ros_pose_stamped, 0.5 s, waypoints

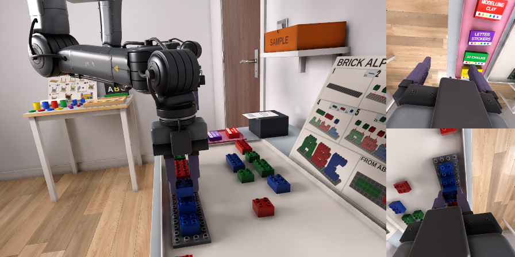R 290 -412 834, 0 0 -100, -99 -13 0, 30. L 319 140 881, 0 0 -100, 0 -100 0, 94. Base. Camera 323 -821 1062, -2 96 -28, 100 0 -7
right_pose: {position: {x: 0.2897, y: -0.4122, z: 0.8343}, orientation: {x: -0.750, y: 0.661, z: 0.001, w: 0.000}}
right_gripper: {position: 0.0303}
left_pose: {position: {x: 0.3195, y: 0.1402, z: 0.8806}, orientation: {x: 1.000, y: 0.000, z: 0.000, w: 0.000}}
left_gripper: {position: 0.0940}
base: {forward: 0.0000, left: 0.0000, turn_left: 0.000}

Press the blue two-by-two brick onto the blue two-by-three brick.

right_pose: {position: {x: 0.2901, y: -0.4145, z: 0.8302}, orientation: {x: -0.753, y: 0.658, z: 0.001, w: 0.000}}
right_gripper: {position: 0.0164}
left_pose: {position: {x: 0.3195, y: 0.1401, z: 0.8808}, orientation: {x: 1.000, y: 0.000, z: 0.000, w: 0.000}}
base: {forward: 0.0000, left: 0.0002, turn_left: 0.000}
